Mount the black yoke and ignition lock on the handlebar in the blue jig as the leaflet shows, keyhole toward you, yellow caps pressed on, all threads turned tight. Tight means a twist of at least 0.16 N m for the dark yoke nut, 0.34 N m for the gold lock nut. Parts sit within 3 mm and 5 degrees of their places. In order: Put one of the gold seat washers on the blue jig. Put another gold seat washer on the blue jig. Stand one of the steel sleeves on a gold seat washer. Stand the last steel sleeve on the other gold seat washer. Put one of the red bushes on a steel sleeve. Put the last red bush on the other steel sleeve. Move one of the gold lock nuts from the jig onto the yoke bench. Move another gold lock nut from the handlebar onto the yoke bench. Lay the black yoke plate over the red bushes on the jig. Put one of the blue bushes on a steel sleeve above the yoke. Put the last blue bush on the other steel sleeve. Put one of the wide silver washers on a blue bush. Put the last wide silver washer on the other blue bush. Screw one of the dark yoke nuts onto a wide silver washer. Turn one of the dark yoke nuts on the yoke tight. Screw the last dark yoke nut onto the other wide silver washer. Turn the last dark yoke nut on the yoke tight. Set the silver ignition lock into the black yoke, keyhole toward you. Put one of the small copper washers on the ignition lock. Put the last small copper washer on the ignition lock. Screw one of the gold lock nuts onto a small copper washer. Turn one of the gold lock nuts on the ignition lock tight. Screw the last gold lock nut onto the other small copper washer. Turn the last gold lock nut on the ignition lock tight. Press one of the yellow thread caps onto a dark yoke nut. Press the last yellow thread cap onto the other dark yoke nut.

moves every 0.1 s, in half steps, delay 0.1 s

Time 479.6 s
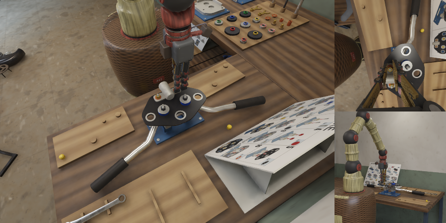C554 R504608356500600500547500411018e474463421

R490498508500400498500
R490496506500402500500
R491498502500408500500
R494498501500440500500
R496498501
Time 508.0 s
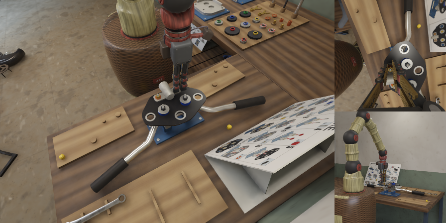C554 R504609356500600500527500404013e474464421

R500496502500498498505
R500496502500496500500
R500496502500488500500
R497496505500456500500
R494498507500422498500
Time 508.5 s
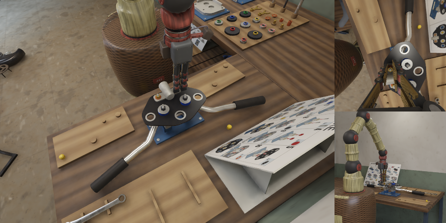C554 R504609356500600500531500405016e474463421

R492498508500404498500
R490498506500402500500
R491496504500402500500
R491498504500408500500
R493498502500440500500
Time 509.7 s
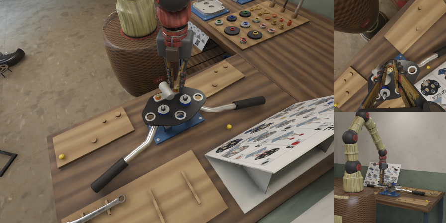C554 R502609357500600500598500479018e473463422

R498498500500504500500
R500498500500512500500
R502498499500542500500
R504498499500576500500
R505498497498594500500
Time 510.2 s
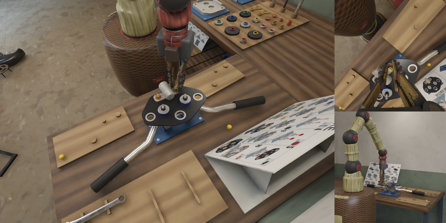C554 R503609357500600500594500467013e474463422

R505498497498600500500
R505498495498600500500
R503498495499592498500
R500498498499560498500
R500498500
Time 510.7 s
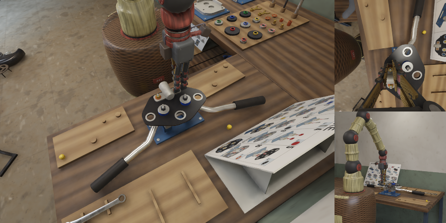C554 R504609356500600500538501407013e474464421

hold
hold
R500496502500500500510
R500496502500498500505
R500498502500496500500
R500498502498488500500
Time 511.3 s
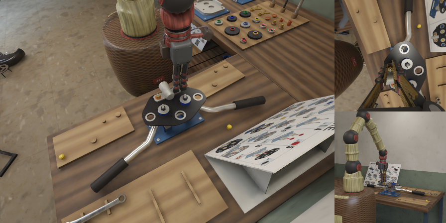C554 R504609356500600500528501404013e474464420

R497498505499456498500
R494496507500424498500
R492496508500406500500
R490496506500400500500
R490498506500400500500
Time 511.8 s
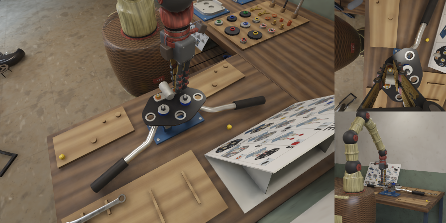C554 R504609356500600500568500426018e474463422

R491498502500408500500
R493498502500442500500
hold
R498496501500496500500
hold
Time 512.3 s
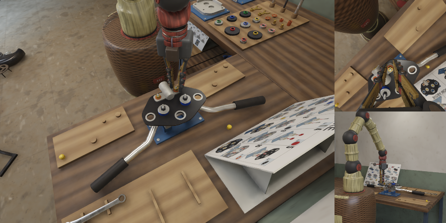C554 R502609357500600500598500479018e473463422

hold
R498498500500502500490
hold
hold
R498496501500502500500
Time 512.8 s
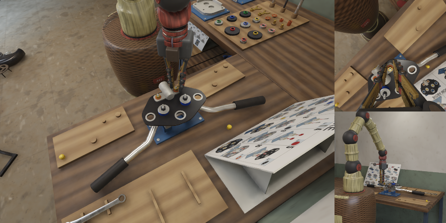C554 R503609357500600500598500479018e473463422

R498496501500504500500
R500496502500512500500
R502496500500542500500
R504496499500576498500
R504496499500594500500
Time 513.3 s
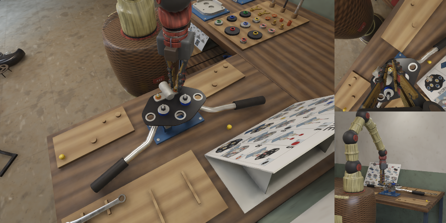C554 R503609357500600500591500460013e474463422

R505496497498600500500
R505496497498600500500
R505496497498592500500
R502496499498558500500
R502496500499524498500
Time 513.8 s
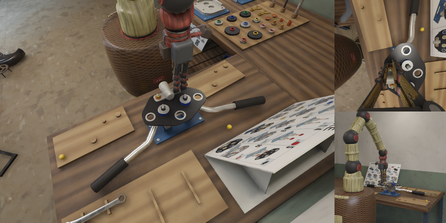C554 R504609356499600500532500405013e474464421

hold
hold
R500498502500500500500
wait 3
R500496502500498500510
R501496502500498500505
R501496502500496500500
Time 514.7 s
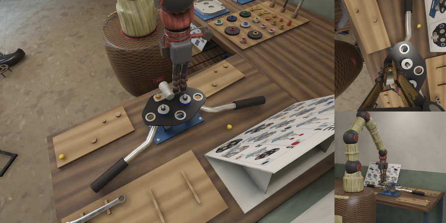C554 R504609356500600500528500404013e474464421

R500496502500488498500
R499496506500456498500
R494498507500424500500
R492498508500404500500
R490498506500400500500
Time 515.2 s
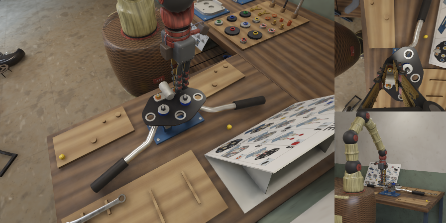C554 R504609356500600500561500421018e474463421

R490498506500402498500
R491498504500408500500
R493496502500440500500
hold
hold
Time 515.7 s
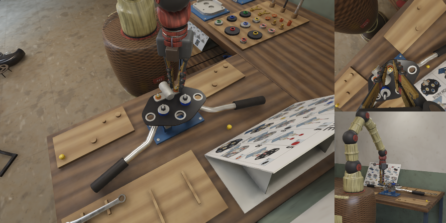C554 R503609357500600500598500479018e473463422

R498498500
hold
hold
hold
R496498501
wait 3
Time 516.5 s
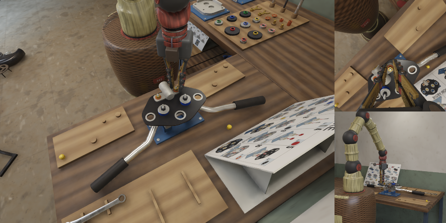C554 R502609357500600500598500479018e473463422

R498496501500500500490
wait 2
R496498499500502500500
R498498500500504500500
R498498500500512500500
R500498500500542500500
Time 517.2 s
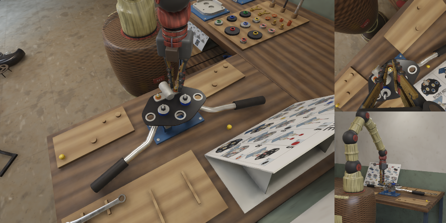C554 R502609357500600500597500477013e473463422

R502498499500576500500
R505498497500594500500
R503498497500600500500
R503498495498600500500
R503498495498592500500
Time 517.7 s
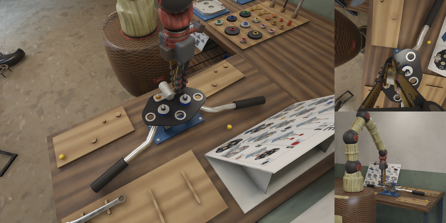C554 R504609356500600501559500419013e474463421

R501498496498558500500
R500498498498524500500
hold
hold
R498498501500500500500
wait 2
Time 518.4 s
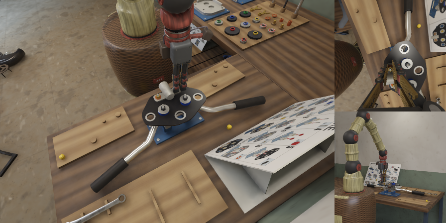C554 R504609356500600500527500404013e474464420

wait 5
R498496501500500500510
R498496501500500500505
R498498500500498500500
R500498500500496500500
R498496501500488500500
R495496505500456498500
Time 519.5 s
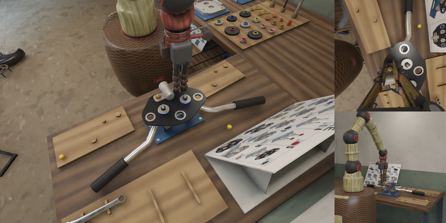C554 R504609355500600500529500404018e475464420

R494496507500424498500
R492498508500406500500
R492498506500402500500
R491498504500402500500
R491498502500408498500
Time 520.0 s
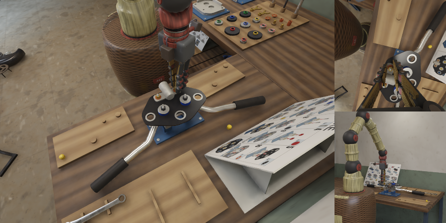C554 R503609357500600500580500440018e474463421

R493498502500440498500
R496496501500476500500
hold
hold
R498498500500502500490
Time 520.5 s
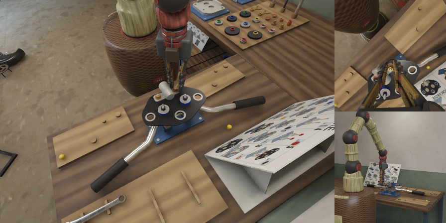C554 R502609357500600500598500480018e473463422

hold
hold
hold
R498498501500504500500
R498498501500512500500
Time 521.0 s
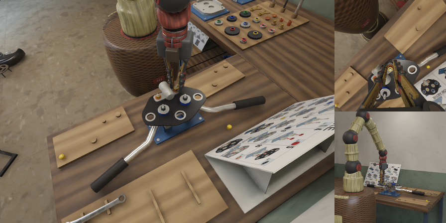C554 R502609357500600500598500479015e474463421

R500496500500542500500
R502496500498576500500
R504496499498596500500
R505496497498600500500
R505496497500598500500
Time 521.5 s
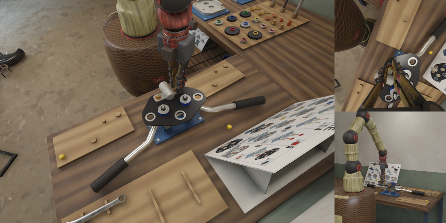C554 R503609356500600500578500437013e474463421

R503496495500592500500
R503496497498560500500
hold
hold
hold
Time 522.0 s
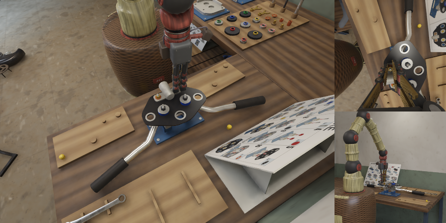C554 R504609356500600500528500404013e474464420

R500498502500500500500
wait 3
R500496502500500500510
R500496500499498498505
R500496502499496498500
R500496502500488500500
R499496504500456500500
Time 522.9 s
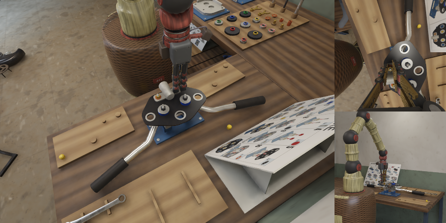C554 R504609356500600500529500404015e474464420

R497498505500422500500
R492498508500404498500
R490498508500400498500
R488496505500402500500
R491496502500410500500
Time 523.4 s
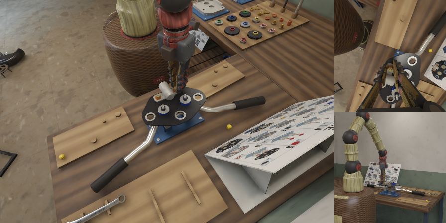C554 R503609357500600500585500447018e474463421

R494498501500442500500
R496498501500476500500
hold
hold
R498496501500502500490
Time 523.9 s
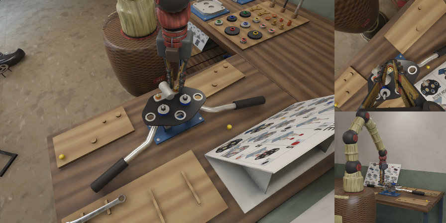C554 R502609357500600500598500479018e473463422

hold
hold
hold
R498498500500504500500
R498498500500512500500
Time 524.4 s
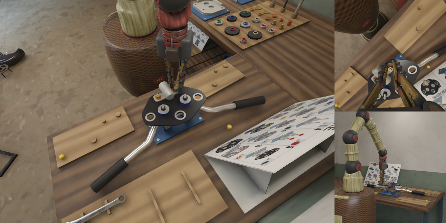C554 R502609357500600500598500478014e473463422

R500498500500542500500
R502498499500576500500
R505498497500596500500
R505498497498600500500
R503498495498598500500
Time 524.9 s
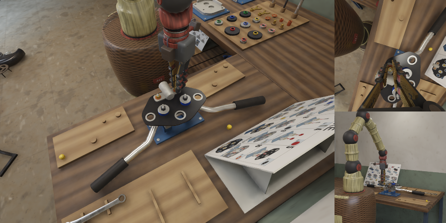C554 R503609356500600501572501431013e474463421

R503498495498592500500
R501498496498560500500
hold
hold
hold
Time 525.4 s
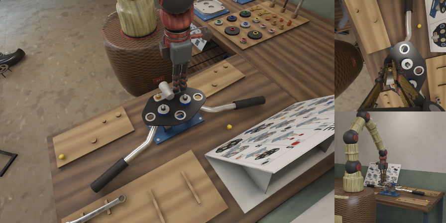C554 R504609356500600500528500404013e475464420

R500496500500500500510
R500496500500498500505
R500498502499496498500
R500498502499488498500
R497498503500456500500
R494498507500422500500
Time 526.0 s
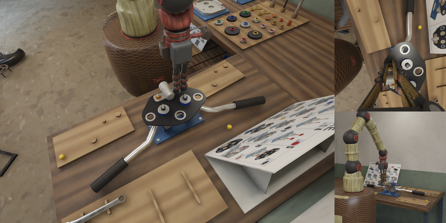C554 R504609356500600500533500406017e474464420

R492496508500404500500
R490496508500402498500
R490496506500402498500
R491498502500408500500
R494498501500440500500
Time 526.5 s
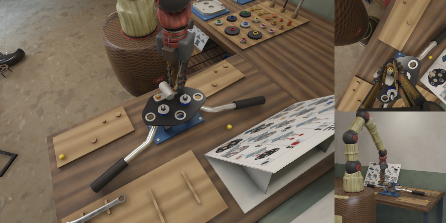C554 R503609357501600500592500462018e474463422

hold
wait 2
R498496501500500500490
hold
R498496501500502500500
hold
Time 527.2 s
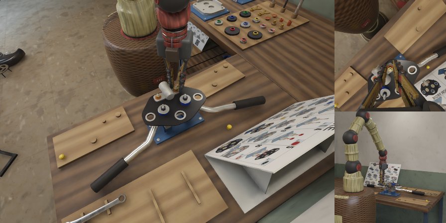C554 R502609357500600500598500479018e473463422

R498498500500504500500
R498498500500512500500
R500498500500542500500
R502498499498576500500
R505498497498594500500
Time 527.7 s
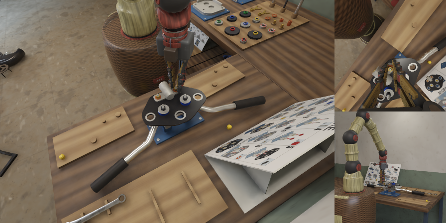C554 R503609357500600500591500460013e474463421

R505498497500598500500
R503498495500600500500
R503498495498592500500
R501498496498560500500
hold
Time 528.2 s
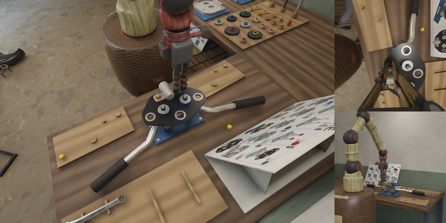C554 R504609356500600500532500405013e474464420

hold
hold
R500498500500500500510
R500498500500498500505
R500498502498496500500
R500498502499488498500
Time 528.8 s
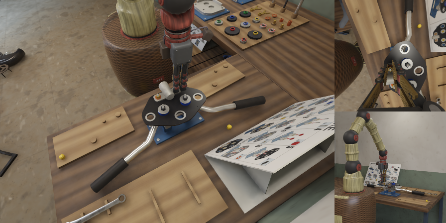C554 R504609356499600500528501404014e475464420

R497496505500456498500
R492496506500424500500
R490496508500406500500
R490498508500400500500
R491498504500400500500
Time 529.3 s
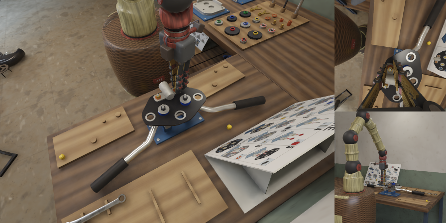C554 R503609357500600500574500433018e474463421

R491498502500408500500
R494498501500442500500
hold
R498496501500496500500
hold
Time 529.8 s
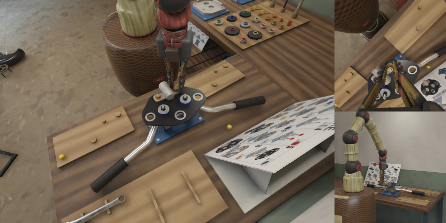C554 R502609357500600500598500479018e474463422

hold
R498498501500502500490
hold
hold
R498496500
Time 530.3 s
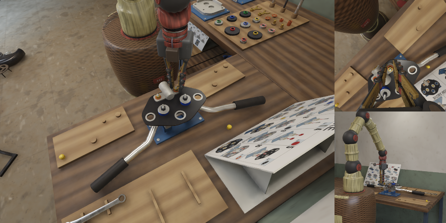C554 R502609357500600500598500479017e474463422

R498496500500504498500
R498496500500512498500
R500496500500542500500
R502496499500576502500
R505496497500596500500
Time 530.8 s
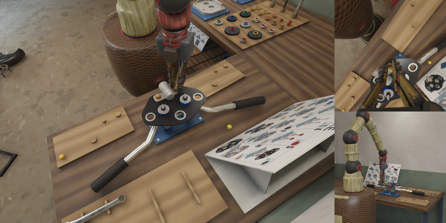C554 R503609357500600500592500460013e474463421

R505496497498600500500
R503496495498600500500
R503496495498592500500
R501496496498560500500
hold
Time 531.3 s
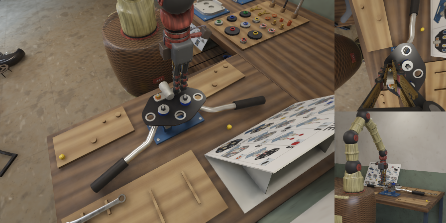C554 R504609356500600500532500405013e474464420

hold
hold
R500496500500500500510
R500496500500498500505
R500496502498496500500
R500496502499486498500
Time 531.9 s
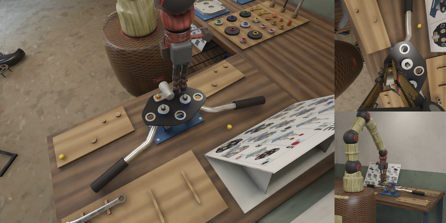C554 R504609356499600501527501404013e475464420

R497496503500456498500
R494496507500424500500
R492498508500404500500
R492498508500400500500
R490498506500402500500
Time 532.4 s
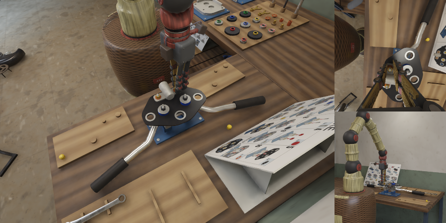C554 R504609356500600500568500426018e474463421

R491498504500408500500
R494498501500440498500
R496496501
hold
hold
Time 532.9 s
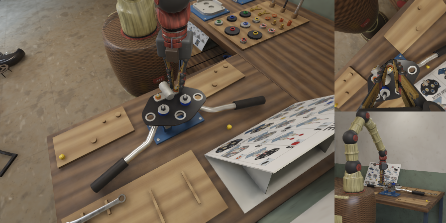C554 R502609357501600500598499479018e473463422

R498498500500500502490
hold
R498498500500502500500
hold
R498496501500504500500
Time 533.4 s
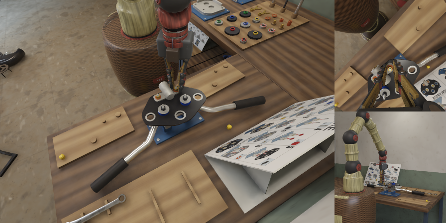C554 R503609357500600500598500479015e474463421

R500496502500512500500
R502496500500542500500
R504496499500576500500
R505496497500594500500
R505496497498600500500
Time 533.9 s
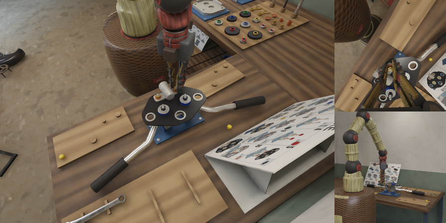C554 R503609357500600500588501452013e474463421

R505496495498600500500
R505496495498592500500
R503496497498560500500
hold
hold
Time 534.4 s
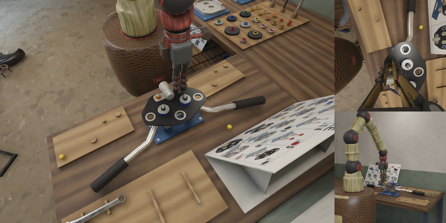C554 R504609356499600501529501404013e475464420

hold
R500498502500500500500
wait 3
R500496502500500498510
R502496500499498498505
R502496500499496498500
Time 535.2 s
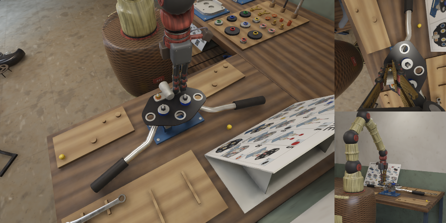C554 R504609356500600500527501404013e475464420

R501496502500488500500
R497496503500456500500
R494498507500422500500
R490498508500404498500
R490498506500402498500
